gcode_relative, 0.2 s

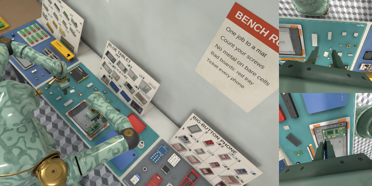R 430 -58 70, 0 0 -100, -100 -3 0, 11. L 406 210 85, 0 0 -100, 18 98 0, 43. Base. Camera 57 -499 1282, 48 27 -84, 68 -72 15

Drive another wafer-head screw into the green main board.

T1 G91 G1 X1.3 Y-1.0 Z0.0 A0.3 B0.1 C-24.9 S0.0
